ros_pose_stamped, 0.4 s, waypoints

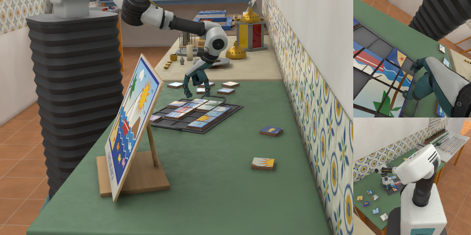R 207 -598 843, 6 -12 -99, -41 90 -14, 64, tips 15 7 125, 24 86 125, 6 86 125, -10 41 64, -22 40 58. Base. Camera -856 -2083 1341, 52 80 -31, 83 -55 -4
pose: {position: {x: 0.2074, y: -0.5984, z: 0.8433}, orientation: {x: -0.214, y: 0.974, z: -0.066, w: 0.016}}
gripper: {position: 0.0639}
thumb: {thumb_x: 0.0151, thumb_y: 0.0072, thumb_z: 0.1246}
index: {index_x: 0.0240, index_y: 0.0862, index_z: 0.1254}
middle: {middle_x: 0.0062, middle_y: 0.0860, middle_z: 0.1253}
ring: {ring_x: -0.0096, ring_y: 0.0406, ring_z: 0.0643}
little: {little_x: -0.0218, little_y: 0.0398, little_z: 0.0578}
base: {forward: 0.0000, left: 0.0000, turn_left: 0.000}

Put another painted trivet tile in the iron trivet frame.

pose: {position: {x: 0.2606, y: -0.4455, z: 0.8653}, orientation: {x: 0.027, y: 0.999, z: -0.045, w: 0.001}}
gripper: {position: 0.0638}
thumb: {thumb_x: 0.0153, thumb_y: 0.0071, thumb_z: 0.1247}
index: {index_x: 0.0239, index_y: 0.0858, index_z: 0.1254}
middle: {middle_x: 0.0062, middle_y: 0.0857, middle_z: 0.1254}
ring: {ring_x: -0.0096, ring_y: 0.0405, ring_z: 0.0652}
little: {little_x: -0.0211, little_y: 0.0387, little_z: 0.0598}
base: {forward: 0.0000, left: 0.0001, turn_left: 0.000}
